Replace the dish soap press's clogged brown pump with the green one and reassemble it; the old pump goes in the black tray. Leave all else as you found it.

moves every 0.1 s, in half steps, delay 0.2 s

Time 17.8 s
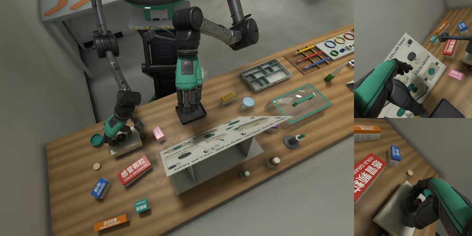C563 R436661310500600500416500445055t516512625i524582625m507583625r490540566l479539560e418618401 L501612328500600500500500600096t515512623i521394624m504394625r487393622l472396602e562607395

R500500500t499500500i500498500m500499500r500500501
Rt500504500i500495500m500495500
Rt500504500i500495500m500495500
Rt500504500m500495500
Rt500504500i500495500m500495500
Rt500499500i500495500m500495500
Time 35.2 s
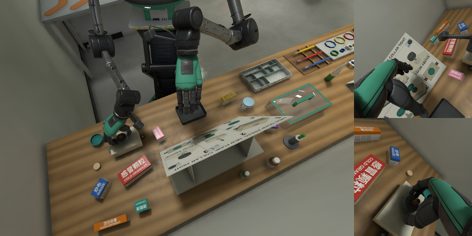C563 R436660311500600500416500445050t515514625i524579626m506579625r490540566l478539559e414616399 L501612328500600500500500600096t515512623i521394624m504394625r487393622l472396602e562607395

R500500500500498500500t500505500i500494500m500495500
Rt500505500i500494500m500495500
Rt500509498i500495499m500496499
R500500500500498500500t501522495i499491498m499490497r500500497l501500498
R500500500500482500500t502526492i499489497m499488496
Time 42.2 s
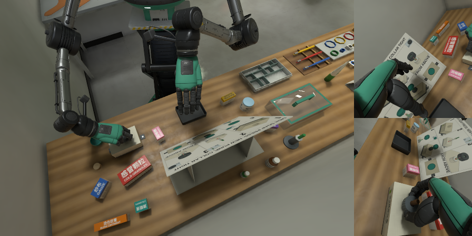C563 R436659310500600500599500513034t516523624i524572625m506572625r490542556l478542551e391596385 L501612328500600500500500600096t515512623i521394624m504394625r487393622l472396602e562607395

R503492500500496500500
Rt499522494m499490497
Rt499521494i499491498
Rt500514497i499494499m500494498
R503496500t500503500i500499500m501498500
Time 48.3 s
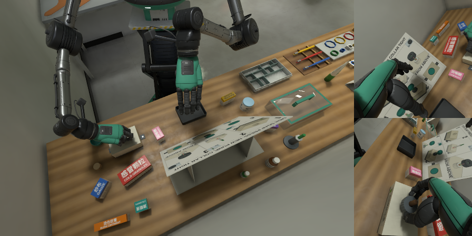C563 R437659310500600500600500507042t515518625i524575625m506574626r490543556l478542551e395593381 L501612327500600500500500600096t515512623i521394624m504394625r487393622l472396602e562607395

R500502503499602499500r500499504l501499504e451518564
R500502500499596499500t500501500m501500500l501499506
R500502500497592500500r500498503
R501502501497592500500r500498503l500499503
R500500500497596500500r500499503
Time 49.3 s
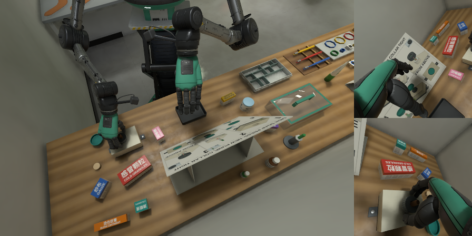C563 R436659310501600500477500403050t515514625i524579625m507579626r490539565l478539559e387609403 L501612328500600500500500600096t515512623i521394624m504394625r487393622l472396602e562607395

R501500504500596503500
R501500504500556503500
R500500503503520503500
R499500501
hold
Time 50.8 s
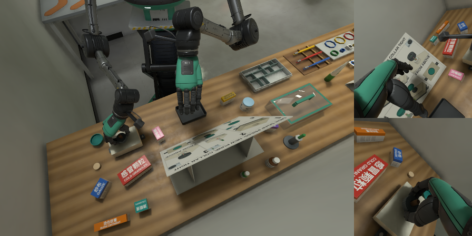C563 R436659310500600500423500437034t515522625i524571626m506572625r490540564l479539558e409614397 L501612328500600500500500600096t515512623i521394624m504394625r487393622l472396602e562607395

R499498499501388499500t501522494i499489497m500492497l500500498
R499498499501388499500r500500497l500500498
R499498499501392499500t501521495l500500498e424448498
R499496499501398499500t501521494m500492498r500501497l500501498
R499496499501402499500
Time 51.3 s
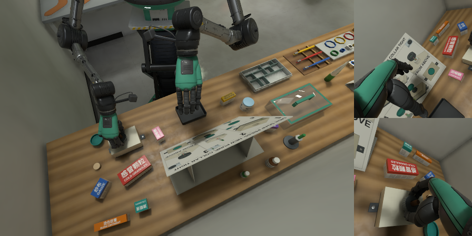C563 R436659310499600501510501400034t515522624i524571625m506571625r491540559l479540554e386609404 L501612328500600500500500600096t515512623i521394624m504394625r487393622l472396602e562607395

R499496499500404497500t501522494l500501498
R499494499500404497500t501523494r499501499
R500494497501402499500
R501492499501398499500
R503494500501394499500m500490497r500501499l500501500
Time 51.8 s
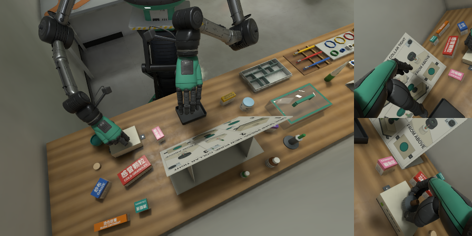C563 R436659310499600500584501446034t515522624i524572625m506572625r490541557l478541551e378598397 L501612328500600500500500600096t515512623i521394624m504394625r487393622l472396602e562607395

R503494500501392499500
R503494500501414499500
R503494500501456499500
hold
hold
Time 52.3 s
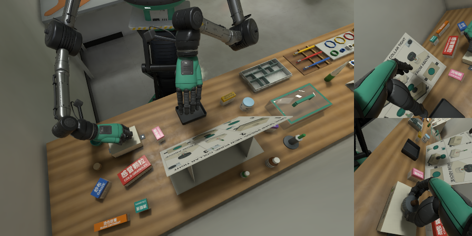C563 R437658310500600500596500527034t514522624i524571625m506572625r490542556l478542551e396592380 L501612327500600500500500600096t515512623i521394624m504394625r487393622l472396602e562607395

R500498503
hold
hold
hold
Rt503522494r500501500
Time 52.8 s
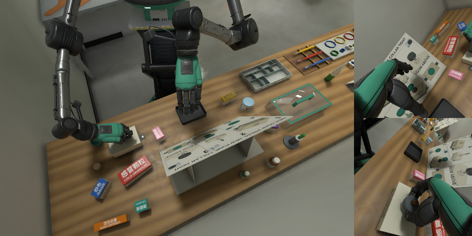C563 R437657310500600500596500529034t514522624i524571625m506572625r490542556l478542551e397591378 L501612328500600500500500600096t515512623i521394624m504394625r487393622l472396602e562607395

Li501500500m501500500r500516501l500505502
Li502500500r500543492l502529507
Li502500500m502500500r502561465l506557491
Lr503546448l507557463
Ll504530455
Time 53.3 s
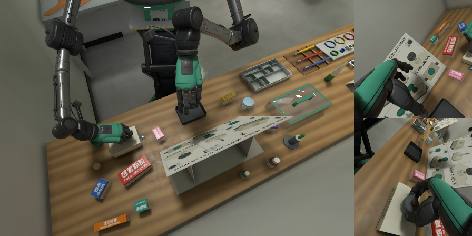C563 R437657310500600500596500529034t515522624i524571625m506572625r490543556l478542551e397591378 L501612328500600500500500600096t515512623i523395624m505394625r487427618l473417609e562607395

Lr501503482l500506469
Ll500500491
R500496500 L497500500t500499500i500505501m500502500r500499496l501500496
R500472500500506500500 L477506494500502500500t500493501i500510501m500507500
R500440500500516500500e456488515 L448516486500504500500t500489501i500514501m500512500
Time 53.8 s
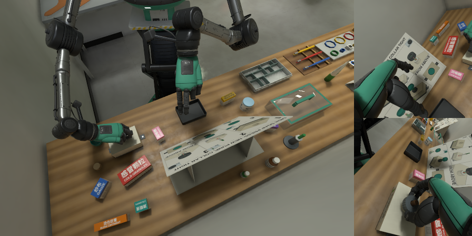C563 R437657310500600500596500529034t515522624i524571625m506572625r490543556l478542551e397591378 L501612328500600500500500600096t515512623i523395624m506394625r490460569l478462563e562607395

R487416501500530500500 L423524480500506500500t500485501i501512500m500512500l500500499
R470406504500540500500 L409526477499506499500t500488500i501511500m500512500
R442426509500548500500 L403528477499506499500t500488500i500511500m500512500
R415458512499554499500 L402528475499506501500t500493500i500505500m500512500
R396484516499558499500 L402528475499508501500t500494500i500504500m500505500e444478465
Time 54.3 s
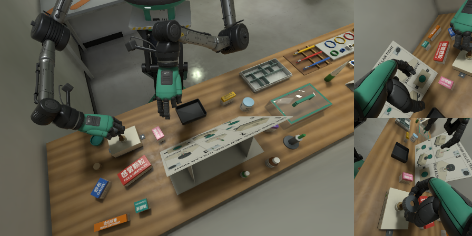C563 R433639311500600500600500505034t515522624i524571625m506572625r490543556l478542551e385588384 L484617323501600500504500600067t515495624i524415626m506411625r490460566l479461560e551607390

R391496516500556500500 L402528475499508501500t500496500m500504500e447472465
R394502513500554500500 L406528474499506501500t500498500m500501500e436476473
R399504513500550500500 L404528472499506501500t500490499i499506499m500506499r500500498l500500498e425482483
R412502512500544500500 L403530474499508501500t500499500i500501500m500501500r500500499l500499500e427474481
R429500510500534500500 L404534475499508501500i500499500l500500501e436458473
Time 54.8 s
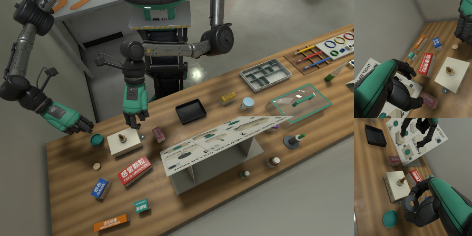C563 R405636314500600500589500455034t515522624i524571625m506572625r490543556l478542551e365585402 L458625316501600501511499599051t515487624i524420626m506420625r490460566l479461560e534603381

R446500507500526500500 L421546479499506501500r500500501l500500501e451452472
R460500505500520500500 L441560482499506501500t500501500e464458479
R477500502500512500500 L468564489e480472488
L487558495500502503500e494486494
L499550499500502503500e502494496
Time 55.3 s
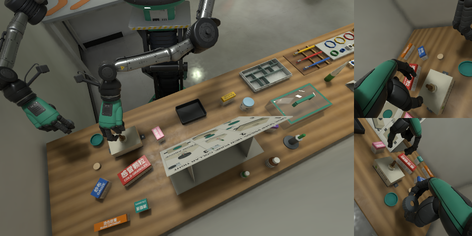C563 R389636316500600500574500432034t515522624i524571625m506572625r490543556l478542551e357580412 L437637311501600500518500598049t515486624i524421625m506421625r490460566l478461560e518592375

L501540499e504494496
Ri498487497 L504522499e503494497
L503508500
L500500500
hold
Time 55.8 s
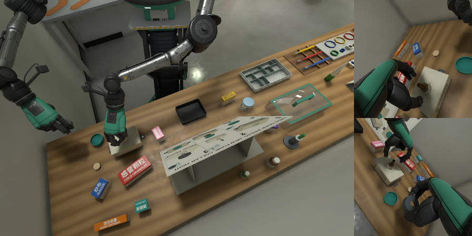C563 R389636316500600500573500432034t515522624i524571625m506572625r490543556l478542551e357580413 L436648310500600500519500598049t515485624i524421625m506421625r490460566l478461560e517590374

L500498500500502500500
hold
L497504500t500495500i500504500m500505500
L490516501t500490500i500510500m500510500e487492498
R499498501 L486524500t500497500i500502500m500501500e482488498
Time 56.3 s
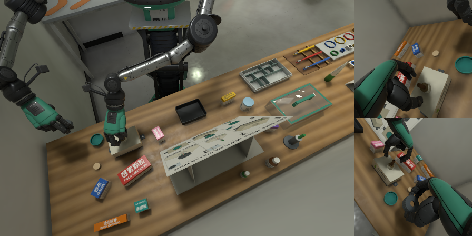C563 R389637316500600500573500432034t515522624i524571625m506572625r490543556l478542551e357579413 L436648310500600500520500598049t515485624i524421625m506421625r490460566l478461560e517590374

L490524498t501488498i499506499m500505498r500500498l500500498e483496502
L497520500t500498500i500504500m500504500r499500500l501500500e491504505
L501510501t500498500m500504500r500500501e497502503
Lt499500500i501500500m500500501r500500501l500500501
Lt501486497i499506498m500506498r500500498l500500498
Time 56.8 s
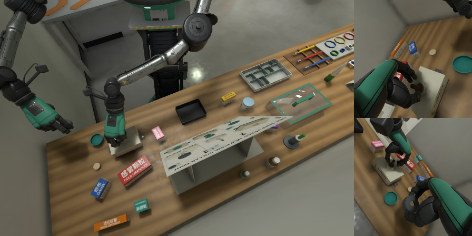C563 R388636316500600500573500432034t515522624i524571625m506572625r490543556l478542551e357579413 L434653310500600500520500598029t515475624i523430625m506431625r490460565l479461559e513589374

Lt500499500i500501500m500501500r499500500l500500499
R500500500 Lt500499500i500502500m500502500r500500499
Lt499503502i501500501m500501501r500500501l500500501
Lt500499501i500503500m500504500
Lt500498501i500504501m500504501
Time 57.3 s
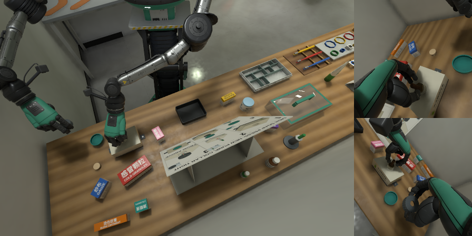C563 R388637316500600500573500432034t515522624i524571625m506572625r490543556l478542551e357579413 L434653310500600500520500598022t515471623i524433625m506433625r490460565l479461559e513589374

Lt500496500i500504500m500504500
Lt500495500i500505500m500505500
Lt500495500i500506500m500505500
Lt500496500i500505500m500505500
Lt500496500i500506500m500505500
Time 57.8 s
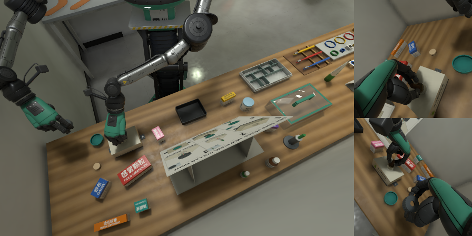C563 R388636316500600500573500432034t515522624i524571625m506572625r490543556l478542551e357579413 L434653310500600500520500598011t515466624i524439625m506440625r490460566l478461559e513589374

Lt499500500i500506500m500501500
Li500506500
Lt500494498i499502499m500503498
Lt501488496i499502498m500506497r500499498l501500498
Lt501487496m500506497r500500497
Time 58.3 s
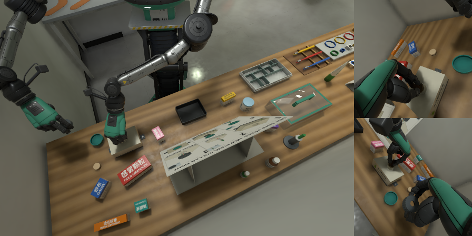C563 R388636316500600500573500432034t515522624i524571625m506572625r490543556l478542551e357579413 L434653310500600500520500598005t515465625i524447626m506443626r490460566l478461559e513589374

Lt501489497i499503499r500500497l501499497
Lt501491497i499504498m500507497r500500497
Lr500500497l501500498
Lr500500497l500500498
hold
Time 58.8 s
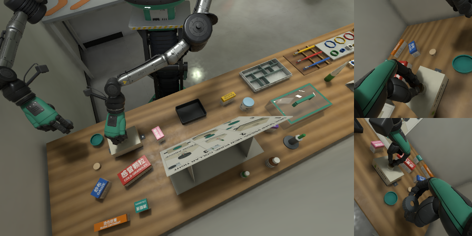C563 R388636316500600500573500432034t515522624i524571625m506572625r490543556l478542551e357579413 L434653310500600500520500598003t516463624i524447625m507443625r490460562l479460556e513589374

L500488500t500490497i499503499r500499497l500500498
L500456500499500499500e507478485
L500426500499500496500r500499498l500499498e512458475
L504406502499500493500e515450472
L518410510499498490500t501488496i499504498m499508497r500499498
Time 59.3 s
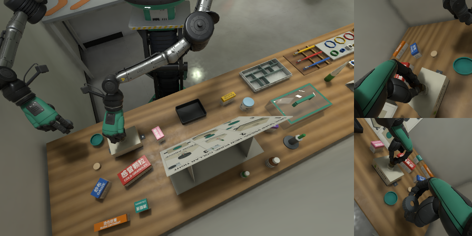C563 R388636316500600500573500432034t515522624i524571625m506572625r490543556l478542551e357579413 L434647310501600499520501598003t516463624i524446625m507443625r490459558l479460553e514587373

L546432525499500484500t501487495i499505498l500499499
L571464537498500483500t501486495m499509496r500499499
L587498544498500483500r499499499
L591522546498500483500t500487496
L592532547499500482500
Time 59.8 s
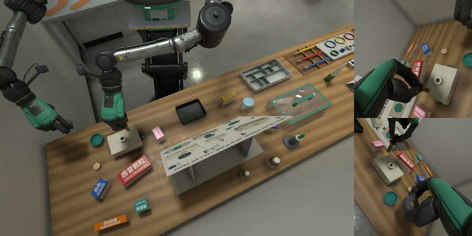C563 R388637316500600500573500432034t515522624i524571625m506572625r490543556l478542551e357579413 L445630316512599497519501598002t516462624i524447625m506443626r490458556l478458551e524579368

L592530547499500482500
L592530547498500483500
L592532547499500484500
L592532547499500484500
L592530547498500483500
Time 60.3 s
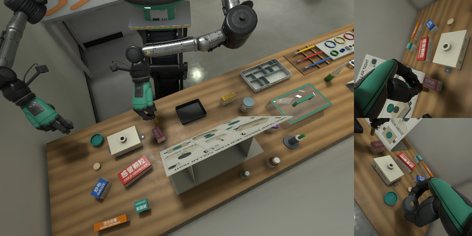C563 R388637316500600500573500432034t515522624i524571625m506572625r490543556l478542551e357579413 L470638328527596494520501598001t516462624i524447625m506443626r489457556l478458551e545582370

L592530547498498483500e560498523
L590530547498498483500
L585528543499500484500
L577526540500500486500
L566520534499500487500t499492497i499502499m500508496r500499500
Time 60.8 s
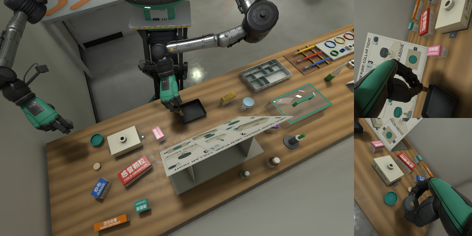C563 R388636316500600500573500432034t515522624i524571625m506572625r490543556l478542551e357579413 L495646340540591491519501598001t516462624i524447625m506443626r489457556l478458551e562583376

L550516527499500490500
L538512519499500493500e521494510
L527508513500500494500i499502500
L514504506
L503500503
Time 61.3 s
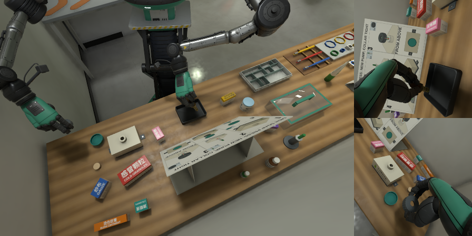C563 R389637316500600500573500432034t515522624i524571625m506572625r490543556l478542551e357579413 L510650347548587490519501598002t516463624i524447625m507443626r490457556l478458551e573583382

hold
hold
L504518499
L509536497
L506544500
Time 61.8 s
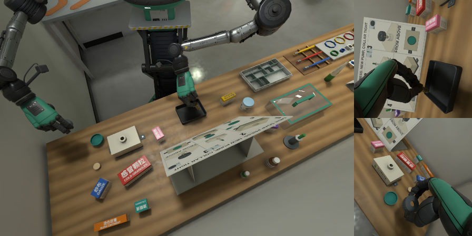C563 R388636316500600500573500432034t515522624i524571625m506572625r490543556l478542551e357580413 L510651348549587490519500598002t516463624i524447625m507443626r490457556l478458551e574582383

L500542500
L486538503
L474532505
L473530506e468516489
L477528505
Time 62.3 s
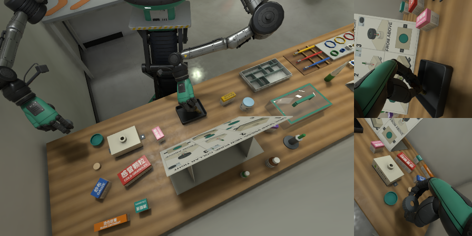C563 R389636316500600500573500432034t515522624i524571625m506572625r490543556l478542551e357580413 L510662348549587490519500598003t516463624i524446625m507444625r490457556l478458551e571587383

L482524504
L486522505
L493514501t500489497m499505498
hold
L500500500
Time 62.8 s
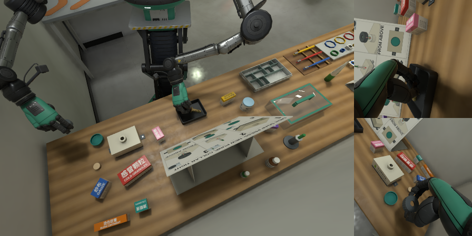C563 R388637316500600500573500432034t515522624i524571625m506572625r490543556l478542551e357579413 L504669349549587490519500598004t515464624i524445626m507445624r490457556l478458551e564591382

hold
Lt500491497m500503499
Lt500497499i500501499m500501499
Lt500501500i500499500m500499500
Lt500501500i500499500m500499500
Lt500502500i500498500m500498500
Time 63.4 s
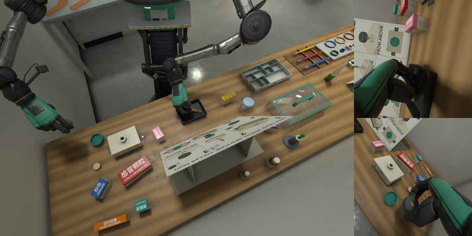C563 R389636316500600500573500432034t515522624i524571625m506572625r490543556l478542551e357579413 L504669349549587490519500598006t515465625i524444626m506444624r490457556l478458551e564592382

Lt500502500i500497500m500498500
Lt500505500i500493500m500494501r500501501l500501501
Lt500507500i500490500m500491501r500500503l500500503
Li500493500r500501504l501502505
Lr500503505l501501503
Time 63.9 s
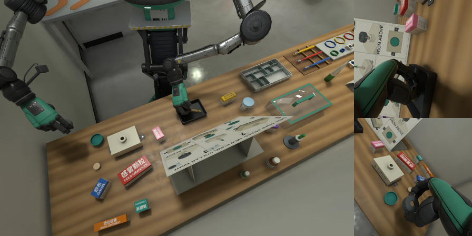C563 R389636316500600500573500432034t515522624i524571625m506572625r490543556l478542551e357579413 L504669349549587490519500598016t515470625i524438626m506439625r490457557l478459552e564592382

Lr500502505l501502504
Lr500501505l501501504
Ll501501503
Lr500500502
hold
